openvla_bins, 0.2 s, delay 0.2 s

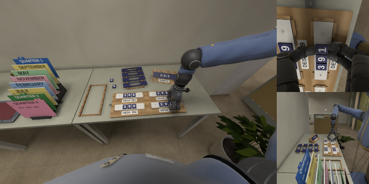R 238 88 685, 0 65 76, 6 76 -65, 29, tips 0 -28 159, 15 23 161, -15 23 161. Base. Head 1 50. Camera 606, 0 -64 -76

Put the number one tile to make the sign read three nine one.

128 127 126 128 128 128 55 128 125 128 128 132 129 128 131 129 128 128 128 128 128
